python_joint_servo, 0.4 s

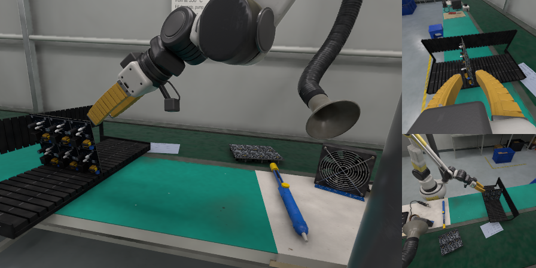R joints -58 22 144 23 43 -39, 312 574 182, 17 76 -62, 99 -12 12, 34. Torso joints 27. Camera -120 290 282, 96 13 -26, 15 -99 6
arm.servo_j([-1.007, 0.381, 2.505, 0.399, 0.744, -0.672])
arm.gripper.move(0.034)
torso.move(0.027)

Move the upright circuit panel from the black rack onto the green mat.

arm.servo_j([-1.009, 0.394, 2.503, 0.428, 0.735, -0.720])
